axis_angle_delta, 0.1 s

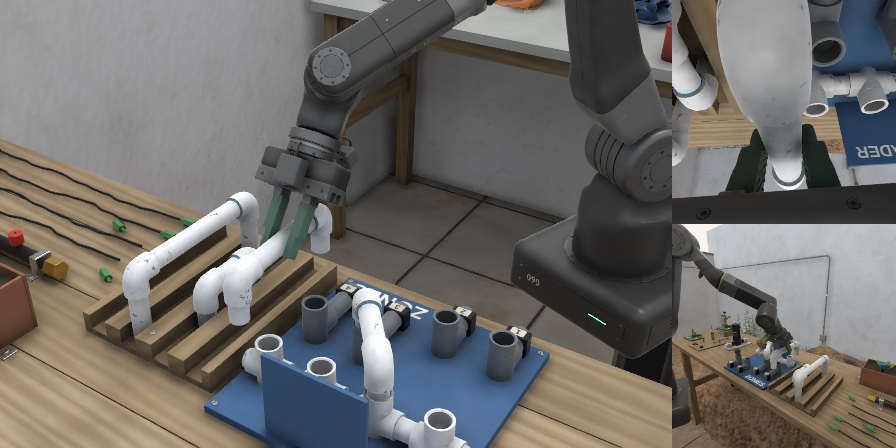R 605 -141 141, 56 22 -80, -38 93 0, 26. Camera 1078 638 729, -50 -69 -52, -81 59 -1

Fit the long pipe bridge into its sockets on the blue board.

position: -1.5 4.6 2.7; rotation: 0.01 0.01 1.00 4.5; gripper: 1.6
